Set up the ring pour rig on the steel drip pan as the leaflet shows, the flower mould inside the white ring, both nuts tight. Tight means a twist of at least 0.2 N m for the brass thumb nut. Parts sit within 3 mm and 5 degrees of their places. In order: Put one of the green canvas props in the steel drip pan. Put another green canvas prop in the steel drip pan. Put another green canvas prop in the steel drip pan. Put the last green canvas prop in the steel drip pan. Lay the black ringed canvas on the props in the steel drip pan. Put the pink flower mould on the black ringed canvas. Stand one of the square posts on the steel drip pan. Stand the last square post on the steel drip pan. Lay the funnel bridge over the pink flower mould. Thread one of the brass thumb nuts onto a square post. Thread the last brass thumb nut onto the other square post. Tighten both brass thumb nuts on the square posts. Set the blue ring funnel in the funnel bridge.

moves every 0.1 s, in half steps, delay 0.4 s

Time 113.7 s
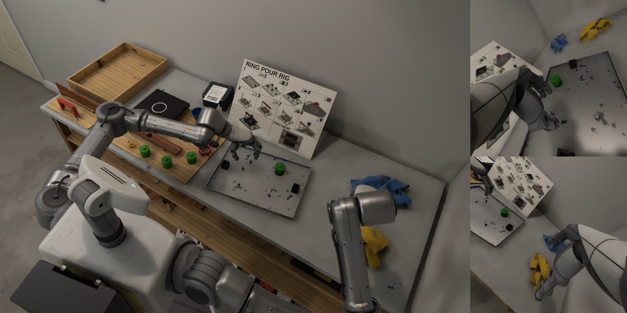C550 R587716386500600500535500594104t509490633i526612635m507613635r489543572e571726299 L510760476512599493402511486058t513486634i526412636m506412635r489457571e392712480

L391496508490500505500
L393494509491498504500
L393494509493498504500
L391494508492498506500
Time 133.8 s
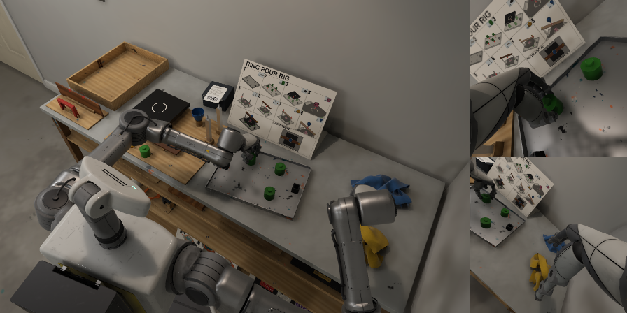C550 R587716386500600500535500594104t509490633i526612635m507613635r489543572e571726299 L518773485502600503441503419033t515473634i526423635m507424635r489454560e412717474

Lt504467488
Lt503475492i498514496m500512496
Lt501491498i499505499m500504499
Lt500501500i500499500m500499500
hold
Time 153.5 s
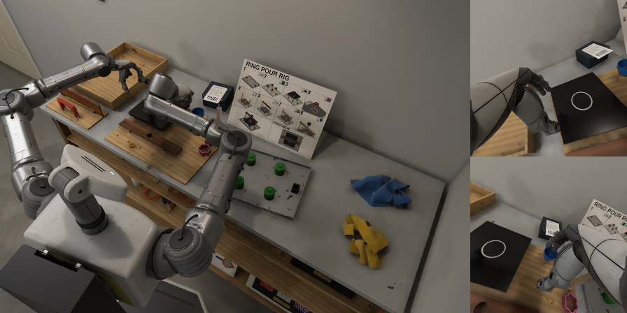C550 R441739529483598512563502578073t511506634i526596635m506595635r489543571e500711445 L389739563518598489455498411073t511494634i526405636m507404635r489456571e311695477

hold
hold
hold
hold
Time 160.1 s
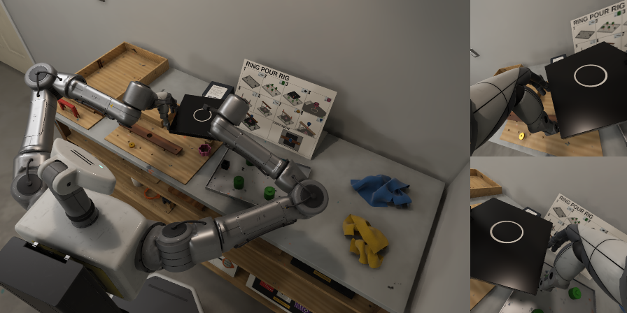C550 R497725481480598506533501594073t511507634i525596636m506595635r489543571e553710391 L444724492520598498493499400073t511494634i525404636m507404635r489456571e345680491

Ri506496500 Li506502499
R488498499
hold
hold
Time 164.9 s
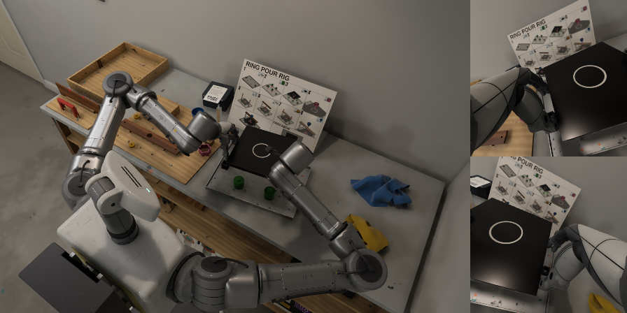C550 R548741446481598509552503585073t511506634i526596635m506595635r489543571e583718343 L499740468518598492469498405067t512489634i522408635m507405635r489456570e403689492

R487530501 L502530494
R489514501 L504514495
R489502501
hold
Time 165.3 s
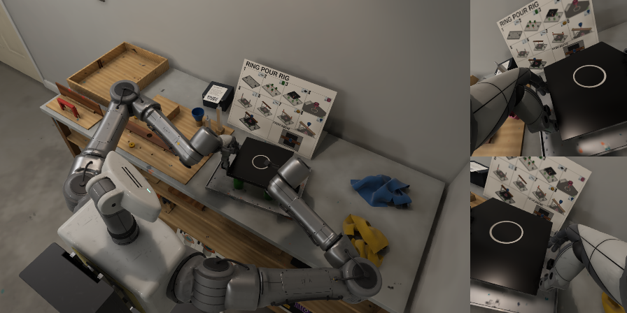C550 R548757446481598508552503585073t511506634i525596635m506595635r489543571e582728341 L499757468518598492469498405068t512491634i522407635m507405635r489456570e404700493

hold
R489510503i504497500 L504510495
R489522503 L502522494499502498500
R489528503500496500500 L504530495
R489530503 L504530495
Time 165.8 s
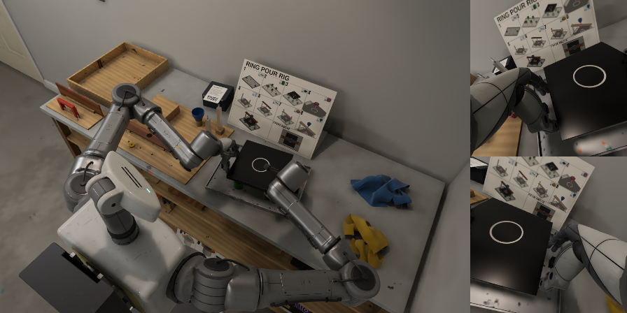C550 R548760446481598509552503585073t511506634i525596635m506595635r489543571e582731340 L499760468518598492469498405069t512491634i522407635m507405635r489456570e405703493

R489524501 L503522497
R487516501i504498501 L504516495
R489510501502496501500 L504510495
R489508501 L504508495
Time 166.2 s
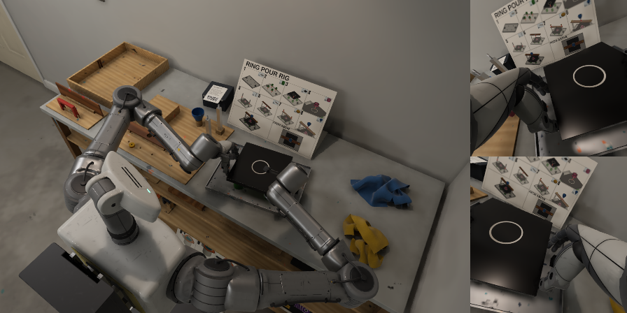C550 R548764446481598508552503585073t511506634i525595635m506595635r489543571e581734340 L499764468518598491469497405069t512491634i522406635m507405635r489456570e405707493

Ri505498500
hold
hold
R497502497 L496500501
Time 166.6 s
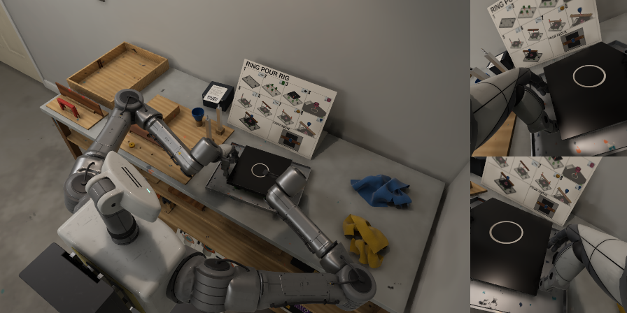C550 R548769446481598508552503585073t511506634i525595636m506595635r489543571e580736339 L498768468518598491469497405069t512491634i522406635m507405635r489456570e405710493

R505500491 L488498507
R510488488e498498491 L483488510e480486503
R512470487e506472487 L483470510500500500500t500501500i501499500r500500501
R507448492i497501500e512452495 L488448505i500499500
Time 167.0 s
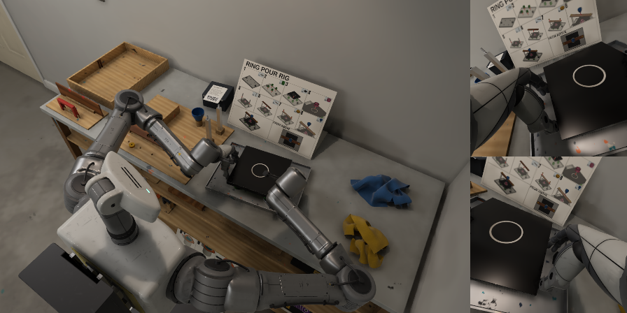C550 R548769446481598509552502585073t511506634i526596636m506595635r489543571e580737339 L498769468519598492469498405070t512491634i522406635m507405635r489456570e405711493

R502434494i496502500 L494434500r500500501
R499442498 L496442499
R498458499i498501500 L498462501
R498480501 L498480501
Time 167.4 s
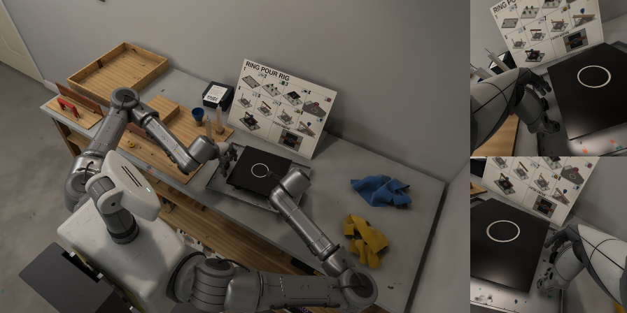C550 R550767444481598509551502586072t511506634i530594636m506595635r489543571e581734336 L496766470519598491469498405071t512493634i526405636m507405635r489456570e401708494

R498492499 L498492499
hold
hold
hold
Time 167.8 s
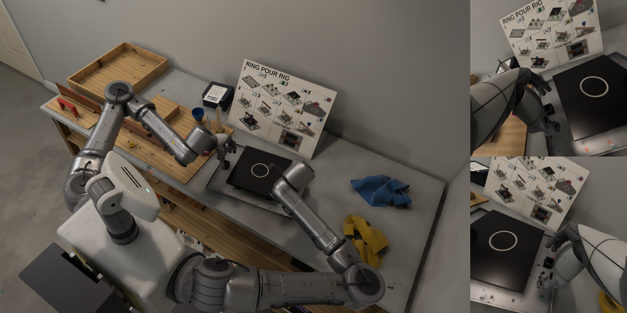C550 R551755443481598509551502586073t511506634i526595636m506595635r489543571e583726337 L495755470519598491469498405072t511493634i526405636m507405635r489456571e399700494

hold
hold
R496500501 L498500499
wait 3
L496498499 B499500505
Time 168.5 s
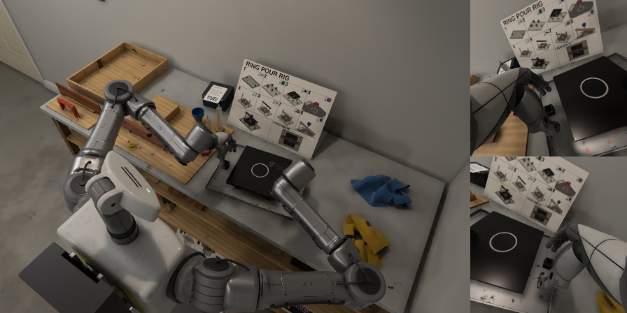C550 R551755443481598509551502586073t511506634i526595636m506595635r489543571e583726337 L495754470519598491469498405072t511493634i526405636m507405635r489456571e399700494

B497501519
B495501537
B493502550
B492502555
B493502551
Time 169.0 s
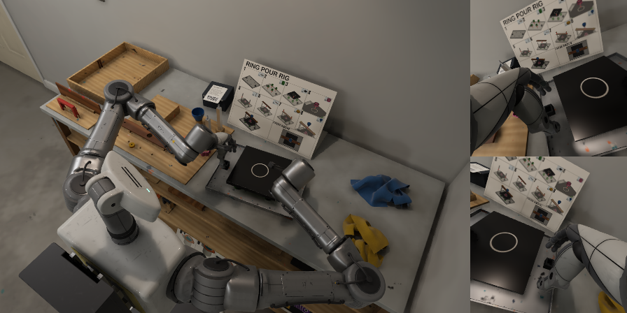C550 R550755444481598509550502587073t511506634i526595636m506595635r489543571e583726338 L495754470519598491469497405072t511493634i526405636m507405635r489456571e398700493

B495502539
B497501521
hold
hold
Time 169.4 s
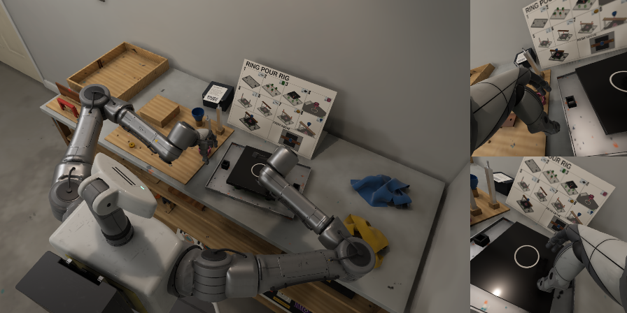C550 R533755458480598506538502593073t511506634i526595636m506595635r489543571e580726357 L475754477520598494483497402072t511493634i526405636m507405635r489456571e376700486

hold
hold
R509486492501502498500t500501500i500501500m500499500 L498498501500494500500t500499500m500501500
R523472484499506498500t501504500i500498500m500496500 L498498506499488502500t500497500
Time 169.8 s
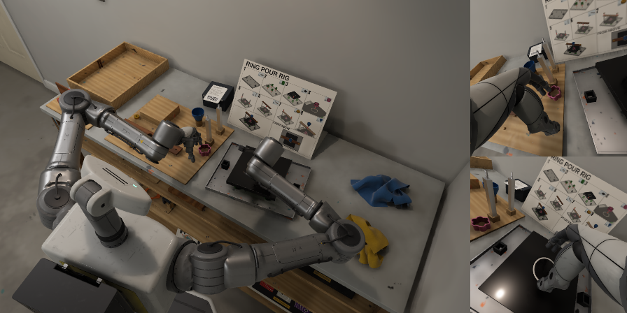C550 R524755465480598504531502595073t511506634i526595636m506595635r489543571e578726368 L464754479520598495490497401072t511493634i526405636m507405635r489456571e365700481

R545458475499510498500t501508500i500494500m500492500 L502500509499480504500t500492500i500503500m500503500r500500499
R559446467497512495500t502510500i500491499m500490500 L504504514499472504500t500499500i500502500m500501500r500500501
R569438462497514495500t502510500i500490499m500494500 L506508516498468506500
R574436461495516494500t501504500i500496500m500495500 L503510518498466506500r500500501
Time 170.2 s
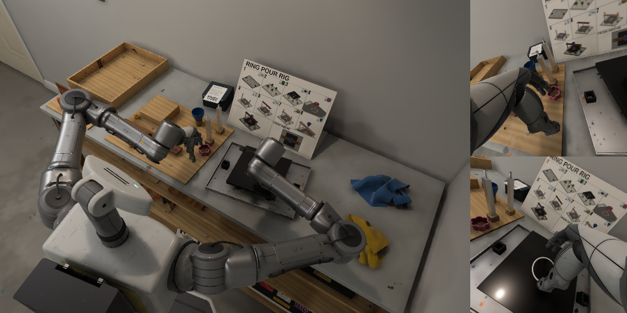C550 R525754464480598504531502595073t511506634i526596636m506595635r489543571e578725367 L464754479520598496492497400072t511493634i526405636m507405635r489456571e366700481

R576436460496518493500t500503500i500495500m500496500 L503510518498466506500e544498500
R572434458498516493500t500501500i500499500m500498500 L503508518498466506500e547482497
R572434458498516493500t501512498i499493499m500494498r500500498 L505508518498466506500e547470495
R574434459496516493500t500501500i500498500m500499500r501500500 L503508518498466508500e548466493
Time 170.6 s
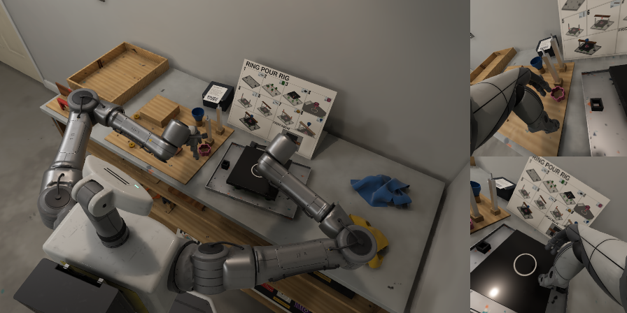C550 R537743458483598505540502592054t513516634i526587635m506586635r489543571e581715357 L465755482518598498511496401067t512490634i526407636m507407635r489456572e373700482

R574436461496516493500t500506499i500496500m500496499r500500499 L503508518498466508500e546462491
R574434461496516493500t499495501i500501501m500502501r500500501 L503508520498466506500e547466489
R572434460495518494500 L505508520498466506500e549470487
R572434460496518493500i500502500 L503508520498466506500e552474486
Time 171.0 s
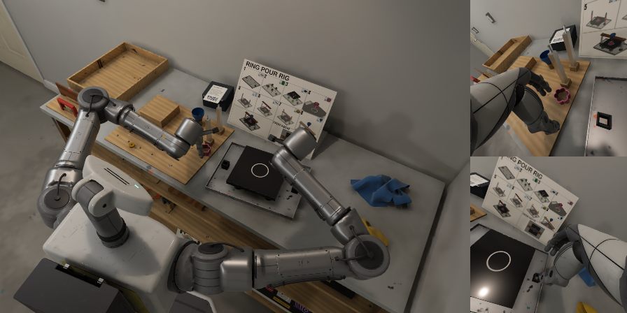C550 R555730449488599505551502586046t514520634i526583635m506582635r489543571e582703345 L466758487514599500536495407069t512491634i526407636m507407635r489456572e382697481

R574436461498516493500 L503508518498464506500e553476484
R572436458498516493500 L505508518498464506500e553478482
R569438462496516493500 L505506518498466506500e554478480
R562444466496514493500 L503508520498466506500e554484480
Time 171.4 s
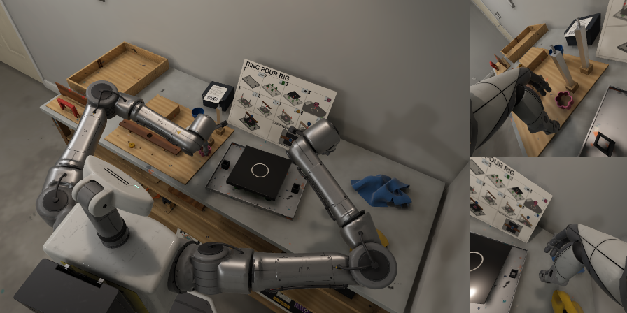C550 R572716441493600503562502579043t514521634i525581636m506581635r489543571e580694337 L467760491509600501560495420069t512491634i526407636m507407635r489456572e392689479

R545462475497510495500 L503508520498468506500e552490480
R525478484499506496500 L502508515498474506500e547492480
R510488493 L502514509499484502500e537498486
L499518504502492501500e526504491
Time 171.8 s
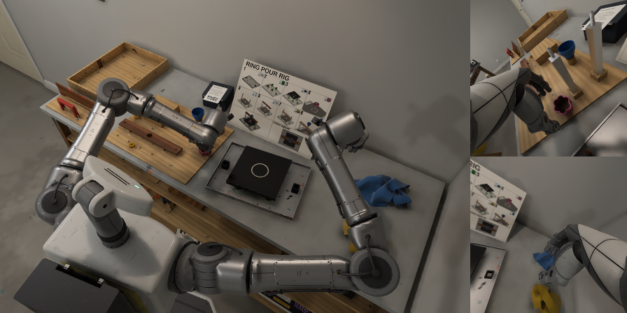C550 R588702433497600501571501570046t514520634i525582635m506582635r489543571e579689332 L469763495504600501579497439069t512491634i526407636m507407635r489456572e403684475

L496512501e514506496
L496504499500500500500
hold
R497498497
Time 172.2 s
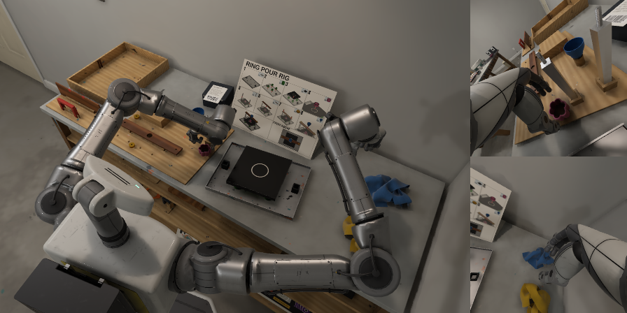C550 R596697429500600501574500567046t514520634i525582635m506582635r489543571e578687331 L470766499500600500589499455069t512491634i526407636m507407635r489456572e412681472

R497498497
hold
hold
hold
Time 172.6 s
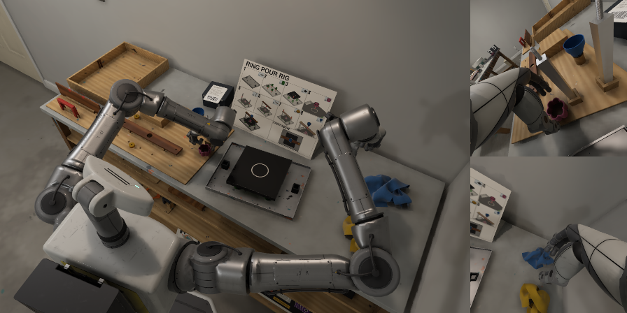C550 R596697429500600501574499567046t514520634i525582635m506582635r489543571e578687332 L469767499500600500590500456069t512491634i526407636m507407635r489456572e413681471

hold
R494496500 L496498499
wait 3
L498514499
L499530498t500497500i500501500m500502500
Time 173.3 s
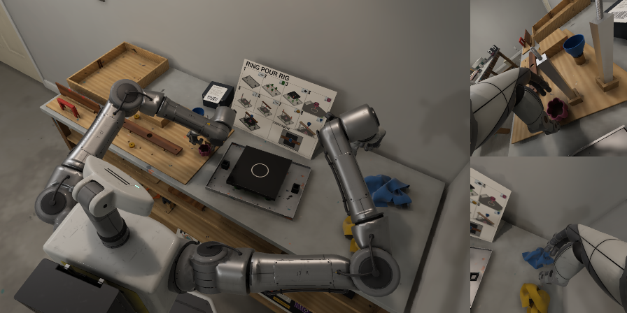C550 R596697429500600501574499567046t514520634i525582635m506582635r489543571e578687332 L469767499500600500590500456069t512491634i526407636m507407635r489456572e413681471

L497536497t501494500i500505500m500505500
L496530499
L496518499i500505500m500505500
Lt500497500i500501500m500502500
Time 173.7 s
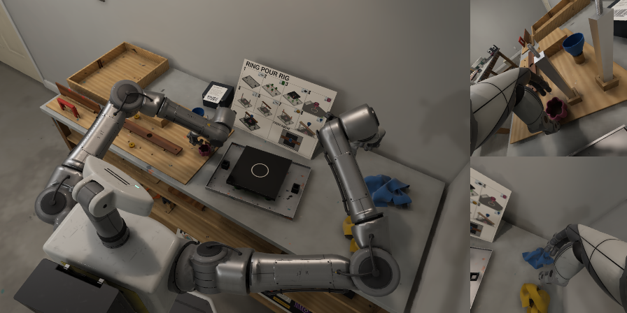C550 R596697429500600501574499567046t514520634i525582635m506582635r489543571e578687332 L469770499500600500590500456069t512491634i526407636m507407635r489456572e413682472

Lt500490499i500504499m500505499r500500497
Lt500498500i500503500m500502500r500500499
Lt500497500i500506500m500505500
Lt500497501i500507501m500507501
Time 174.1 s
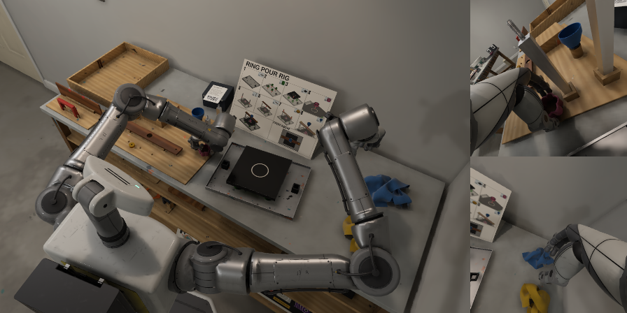C550 R596697429500600501574500567046t514520634i525582635m506582635r489543571e578687332 L469775499500600500590500456058t513486634i526412636m507412635r489456572e414687472

Lt501492501i500510500m500510500r500500501
Lt500501500i500505500m500501500
Lt501488498i499505499m500504498r500500499
Lt502474493i499510497m500510496r500500497
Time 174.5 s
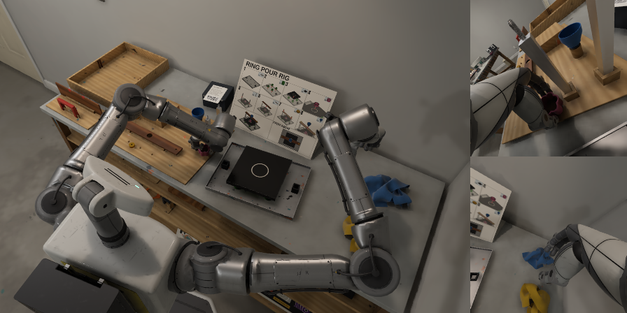C550 R596697429500600501574499567046t514520634i525582635m506582635r489543571e578687332 L469775499500600500590500456049t513481634i525417635m507416635r489456570e414687472

Lt504462489i498515496m499516495
L499496498t503465490i498516496m499516495r500500497
L499484498t503465489i498519495m499518494r500500497
L498472499t503465489r500500497
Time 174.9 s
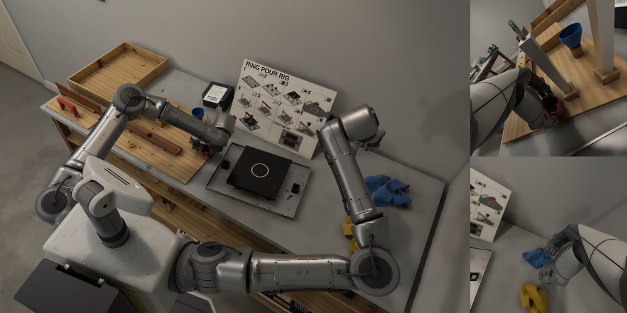C550 R596697429500600501574499567046t514520634i525582635m506582635r489543571e578687332 L469775499500600500590500456044t513481634i525420636m507420635r489456571e414686472

L496470499t503465489i499519496r500500497
L496474499t503465489r500499497
L496484499t503465489i498518496r500499497
Lt503465490r500499497
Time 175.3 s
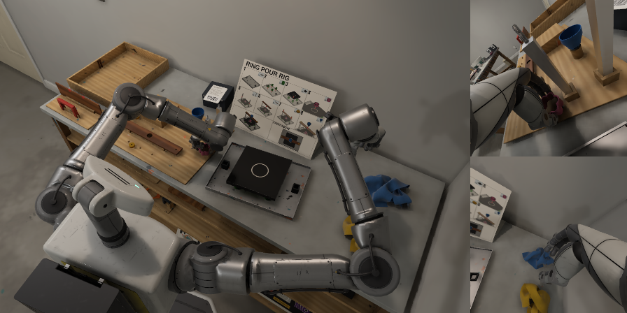C550 R596697429500600501574500567046t514520634i525582635m506582635r489543571e578687332 L470773499500600500590500456042t514478634i525420635m506420635r489456566e414686472

Lt503466490i498517496m500517495
L498498499t503467490r500499498
Lt503468490m499516495
Lt502469491i498516496r500498499
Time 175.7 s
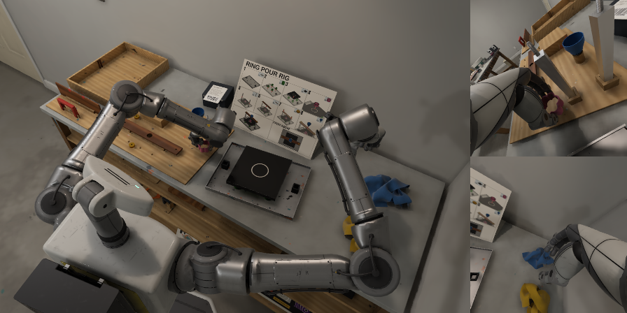C550 R596697429500600501574499567046t514520634i525582635m506582635r489543571e578687332 L469769499500600500590500456042t514478634i526421635m507420635r489455563e413683472

L497494497t502470491m499515495
L499480498t502470491
L501462496500502500500t502470491
L509446482500512500500t502469491
L520440468500522500500t502468491e505458483
